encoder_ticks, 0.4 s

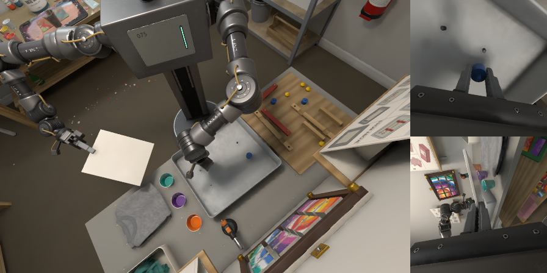R joints 49 101 -99 114 18 33 -33, 384 -451 199, 63 71 -31, -14 -29 -95, 3. L joints 86 -2 -109 73 -71 1 -65, 528 10 56, -1 0 -100, -78 -62 0, 26. Torso joints 774. Base. Camera 757 89 915, -39 -4 -92, 22 97 -14
2611,3194,920,3345,2249,2426,1677,3,3021,2021,804,2880,1245,2064,1307,26,774,0,0,2048

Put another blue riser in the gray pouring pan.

2611,3193,917,3344,2254,2429,1679,0,3015,1992,802,2836,1247,2068,1311,0,774,0,0,2048
